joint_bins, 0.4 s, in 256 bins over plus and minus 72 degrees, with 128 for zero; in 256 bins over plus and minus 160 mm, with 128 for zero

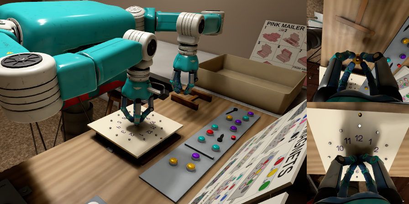R joints 88 35 -68 115 -90 94 53, 359 -57 60, -1 -1 -100, -72 -69 1, 9, tips 0 -12 122, 12 0 123, 0 10 123, -12 0 123. L joints 86 53 -64 120 -85 95 146, 388 153 93, 1 1 -100, 48 88 1, 21, tips 0 17 123, 17 0 123, 0 -18 123, -17 0 123. Torso joints 310. Base. Camera 735 -515 419, -51 73 -46, 80 60 6

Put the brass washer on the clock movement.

127 128 127 128 127 127 128 0 128 128 128 128 128 128 128 128 128 128 128 128 128 128 128 128 128 128 128 12 128 128 128 128 128 128 128 128 128 127 128 128 128 128 128 128
